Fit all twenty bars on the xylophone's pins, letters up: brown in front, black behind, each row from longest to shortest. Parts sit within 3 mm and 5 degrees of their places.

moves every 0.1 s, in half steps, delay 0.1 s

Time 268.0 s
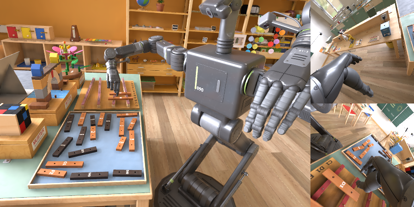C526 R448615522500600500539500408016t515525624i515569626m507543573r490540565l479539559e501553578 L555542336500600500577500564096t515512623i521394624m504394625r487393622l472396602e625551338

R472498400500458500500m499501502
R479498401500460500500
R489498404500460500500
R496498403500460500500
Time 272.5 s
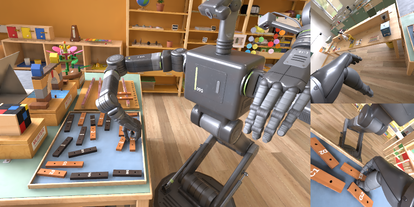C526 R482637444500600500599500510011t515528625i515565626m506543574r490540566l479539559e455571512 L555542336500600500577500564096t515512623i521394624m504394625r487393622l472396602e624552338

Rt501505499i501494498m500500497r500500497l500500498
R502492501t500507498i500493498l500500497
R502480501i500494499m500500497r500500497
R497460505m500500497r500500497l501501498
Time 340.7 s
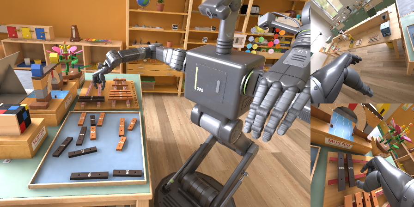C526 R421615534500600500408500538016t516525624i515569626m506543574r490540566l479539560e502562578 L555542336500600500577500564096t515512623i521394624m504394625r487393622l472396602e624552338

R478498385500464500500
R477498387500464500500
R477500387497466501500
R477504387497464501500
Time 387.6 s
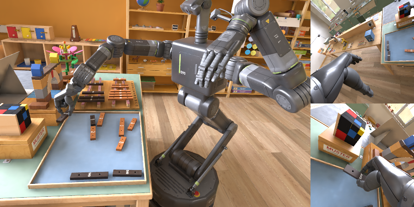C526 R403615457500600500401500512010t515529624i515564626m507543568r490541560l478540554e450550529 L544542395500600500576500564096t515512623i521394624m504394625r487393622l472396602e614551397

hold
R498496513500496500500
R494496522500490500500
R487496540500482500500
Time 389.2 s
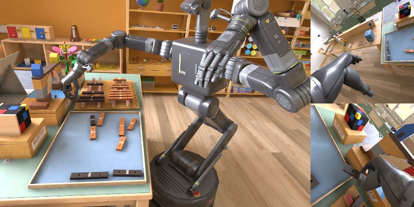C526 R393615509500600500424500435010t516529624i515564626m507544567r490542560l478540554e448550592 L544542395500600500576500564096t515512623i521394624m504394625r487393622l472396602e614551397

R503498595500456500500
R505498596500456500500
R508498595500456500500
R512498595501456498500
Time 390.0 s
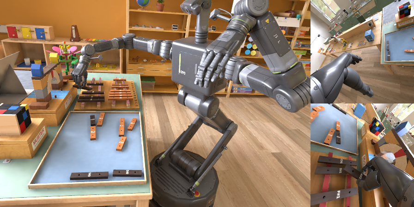C526 R396615547500600500474500403010t516529624i515564626m507544567r490542560l478540554e462556616 L544542395500600500576500564096t515512623i521394624m504394625r487393622l472396602e614551397

R525500596500456500500
R528504598500456500500
R528510593500458500500
R524522580503464499500
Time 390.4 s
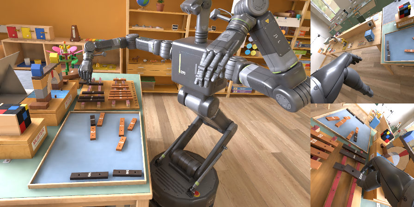C526 R402616566500600499503499400010t516529624i515564626m507544567r490542560l478540554e467556621 L544542395500600500576500564096t515512623i521394624m504394625r487393622l472396602e614551397

R518530560503472499500
R511530536501484498500
R507524517500492500500
R503512504
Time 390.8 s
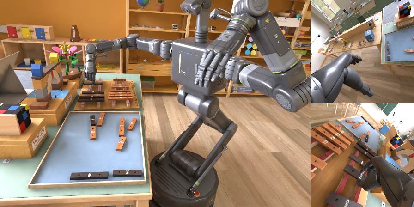C526 R404622575500600500516499401010t516529624i515564626m507544567r490542560l478540554e467557621 L544542395500600500576500564096t515512623i521394624m504394625r487393622l472396602e614551397

hold
hold
R501498498
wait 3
R502496496
hold
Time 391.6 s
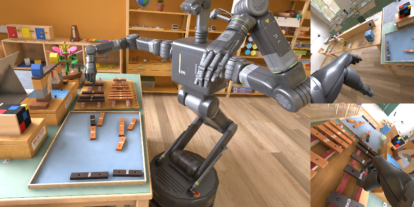C526 R404623575500600500517500401010t516529624i515564626m507544567r490542560l478540554e467557621 L544542395500600500576500564096t515512623i521394624m504394625r487393622l472396602e614551397

hold
hold
R503500499
R503504499500498500500
R502506501
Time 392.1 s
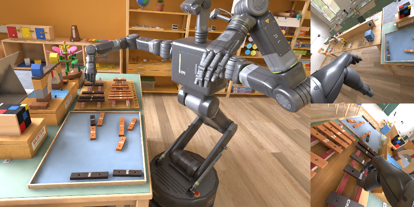C526 R404623575500600500517500401010t516529624i515564626m507544567r490542560l478540554e467557621 L544542395500600500576500564096t515512623i521394624m504394625r487393622l472396602e614551397

R502508501
R503512499
R503514499
hold
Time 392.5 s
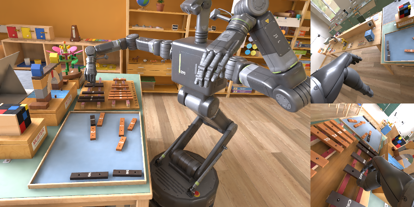C526 R404626575500600500518500402010t516529624i515564626m507544567r490542560l478540554e466557620 L544542395500600500576500564096t515512623i521394624m504394625r487393622l472396602e614551397

hold
R501498498
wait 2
R502506501t500503499i500497499
R502512501t499500500i500499500
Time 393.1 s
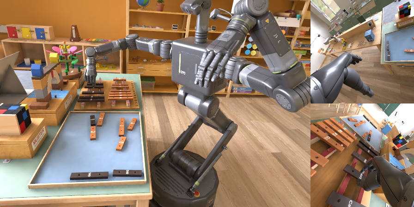C526 R404627575500600500518500402010t516529624i515564626m507544567r490542560l478540554e466557620 L544542395500600500576500564096t515512623i521394624m504394625r487393622l472396602e614551397

R502512501t500499500i500501500
R501504498t500498500i500502500
Rt500498500i500502500
R501494498t500497500i500503500
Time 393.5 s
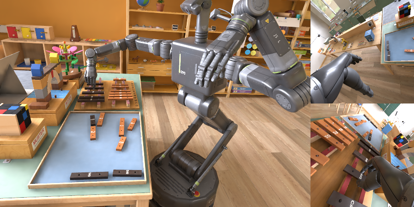C526 R404629575500600500518500402013t515527625i515566626m507544567r490542560l478540554e465558620 L544542395500600500576500564096t515512623i521394624m504394625r487393622l472396602e614551397

R500484500i500503500m500500501r500500501l500500501
R502472501m500500502r500500502l500499502
R502450501m499501503r500500503l501499504
R503436499m499500502r500500503l501499503
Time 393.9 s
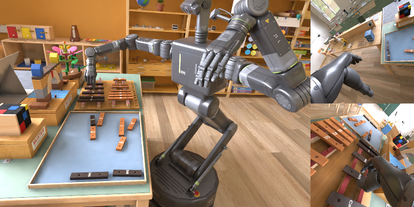C526 R404626575500600500517500402017t515525625i515569626m507544568r490542561l478540556e467557621 L544542395500600500576500564096t515512623i521394624m504394625r487393622l472396602e614551397

R501438498m500500502l501499502
R503458499m500500502r500500502l500500502
R501478498m500500502
Rm500500502
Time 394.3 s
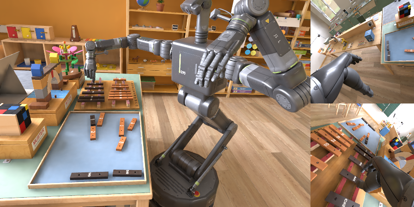C526 R404615575500600500517500402017t515525625i515569626m506544571r490541564l479539559e468556622 L544542395500600500576500564096t515512623i521394624m504394625r487393622l472396602e614551397

R500498500m500500502r500499501
hold
Rr500499501
Rm500499501 B502504500
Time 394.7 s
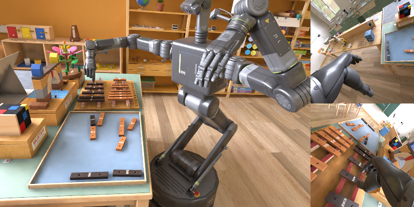C526 R404615575500600500518500402017t515525625i515569626m506544573r490541565l478539560e468556622 L544542395500600500576500564096t515512623i521394624m504394625r487393622l472396602e614551397

B508514500
B515528500
Rm500500501 B522540500
B526548500
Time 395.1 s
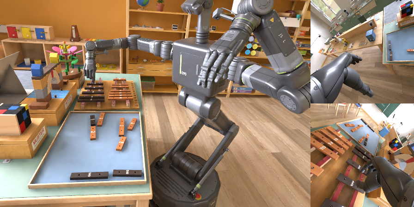C526 R406615565500600499518499402017t515525625i515569626m506543574r490540566l478539560e470556611 L546542385500600500577500564096t515512623i521394624m504394625r487393622l472396602e617552387

B526548499
B523542499
B516530500
B508515500
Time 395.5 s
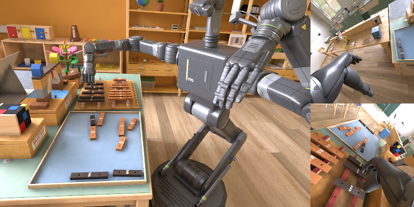C526 R411615543500600501517501402017t515525625i515569626m507543574r490540566l478539560e474556592 L550543363500600501577499564096t515512623i521394624m504394625r487393622l472396602e620551367

hold
hold
hold
hold
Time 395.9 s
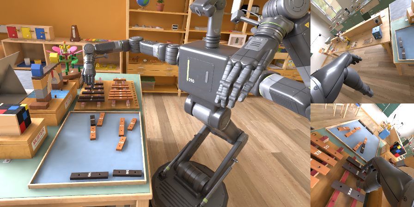C526 R411615545500600500517500401017t515525625i515569626m507543574r490540566l478539560e474556591 L550542365500600500577500564096t515512623i521394624m504394625r487393622l472396602e620551366

hold
hold
hold
hold
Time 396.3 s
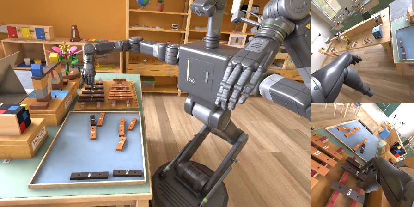C526 R411615544500600500517500402017t515525625i515569626m507543574r490540566l478539560e474556591 L550542364500600500577500564096t515512623i521394624m504394625r487393622l472396602e620551366

hold
hold
R502498487
R502498472
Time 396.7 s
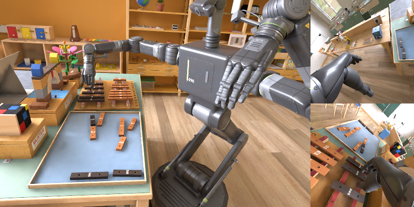C526 R411615543500600500517500402017t515525625i515569626m507543574r490540566l478539560e474556591 L550542364500600500577500564096t515512623i521394624m504394625r487393622l472396602e620551366

R503498448
R502498426
R503496402
R504496389
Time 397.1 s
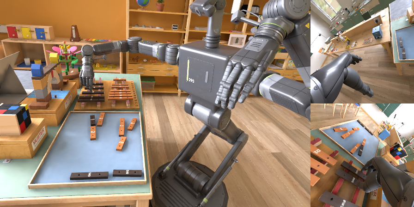C526 R411615530500600500517500402017t515525625i515569626m507543574r490540566l478539560e470557587 L550542364500600500577500564096t515512623i521394624m504394625r487393622l472396602e620551366

R507498384
R509498384500502500500
R510498383
R511496385e462496444
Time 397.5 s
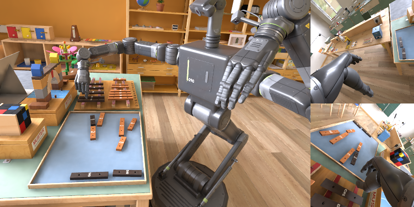C526 R412615506501600500517500401017t515525625i515569626m507543574r490540566l478539560e463557578 L550542364500600500577500564096t515512623i521394624m504394625r487393622l472396602e620551366

R512498386e464494441
R515496385e466494437
R518498384499502502500
R519498387
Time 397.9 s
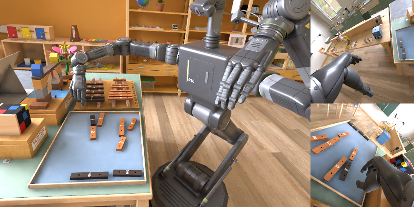C526 R414615484500600500516500401017t515525625i515569626m507543574r490540566l478539560e456556565 L550542364500600500577500564096t515512623i521394624m504394625r487393622l472396602e620551366

R523498387
R525498388
R529498390500502500500e480492422
R530496390e483490419
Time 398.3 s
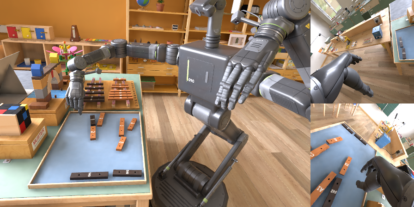C526 R419615461500600501515500401017t515525625i515569626m507543574r490540566l478539560e451556550 L550542364500600500577500564096t515512623i521394624m504394625r487393622l472396602e620551366

R533496389499502502500e487490416
R537498391499502502500e491496416
R538498394e497494414
R542496394
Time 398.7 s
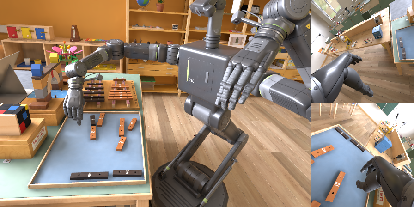C526 R426615438500600501514500401017t515525625i515569626m507543574r490540566l478539560e449555532 L550542364500600500577500564096t515512623i521394624m504394625r487393622l472396602e620551366

R543498396500502500500
R544498395
R547498394497504501500e515500403
R548498396e522496404
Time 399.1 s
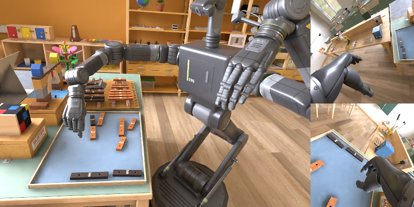C526 R435615417500600501513500401017t515525625i515569626m507543574r490540566l478539560e451555513 L550542364500600500577500564096t515512623i521394624m504394625r487393622l472396602e620551366

R548504399
R548510399500502500500
R547532407
R541548420499502502500
